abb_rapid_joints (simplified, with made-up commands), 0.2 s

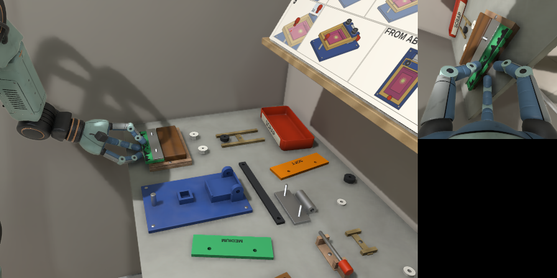R joints -55 5 140 -98 67 -33, 384 182 22, 85 -25 -47, -45 12 -89, 26, tips 0 -21 147, 18 11 147, -18 10 147. Torso joints 54. Base. Camera 145 -558 523, 45 72 -53, 85 -53 0
MoveAbsJ [-55.1,4.7,140.0,-97.6,66.8,-32.9], v10, fine, tool0;
g_MoveTo 25.9;
Set_thumb [0.0,-21.2,146.7];
Set_index [18.1,10.7,146.5];
Set_middle [-17.7,10.5,146.7];
Set_torso [53.8];
Set_base [0.0,0.0,0.0];

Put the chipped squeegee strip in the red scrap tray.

MoveAbsJ [-54.0,4.9,139.6,-98.5,66.0,-33.0], v40, fine, tool0;
g_MoveTo 26.3;
Set_thumb [0.0,-21.0,147.0];
Set_index [17.8,10.6,146.5];
Set_middle [-17.7,10.8,146.5];
Set_base [-0.2,-0.1,0.0];
